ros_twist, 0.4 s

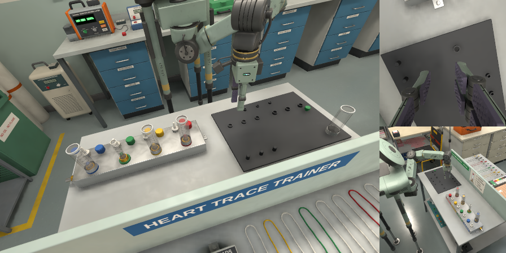R 639 62 162, 0 0 -100, -95 30 0, 34. Base. Camera 1040 -175 521, -69 11 -71, 26 96 -11

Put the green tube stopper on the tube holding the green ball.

twist: {linear: {x: -0.004, y: 0.105, z: -0.026}, angular: {x: 0.01, y: -0.01, z: 0.71}}
gripper: {position: 0.034}
cmd_vel: {linear: {x: 0.000, y: 0.000}, angular: {z: 0.000}}
